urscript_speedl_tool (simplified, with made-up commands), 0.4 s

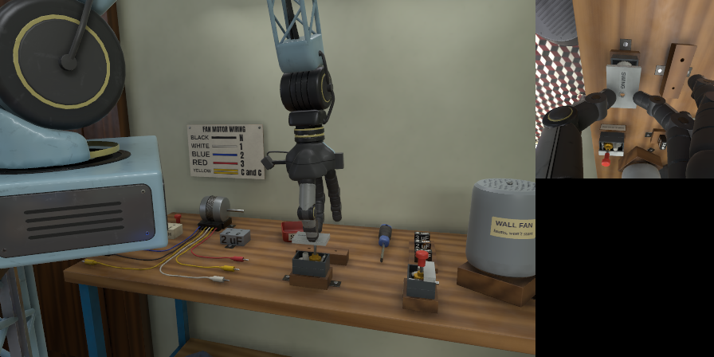R 88 280 798, 5 100 -2, 32 1 95, 23, tips 0 -25 176, 30 95 176, 0 22 178, -30 95 176. Base. Camera 403, -1 21 98, 100 3 0

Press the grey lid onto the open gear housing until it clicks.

speedl(in_tool([0.003, 0.002, 0.026, -0.03, 0.01, 0.03]), a=5)
rq_move(241)
set_thumb([0.000, 0.000, 0.000])
set_index([0.000, 0.000, 0.000])
set_middle([0.000, 0.000, 0.000])
set_ring([0.000, 0.000, 0.000])
set_base([0.000, 0.000, 0.000])
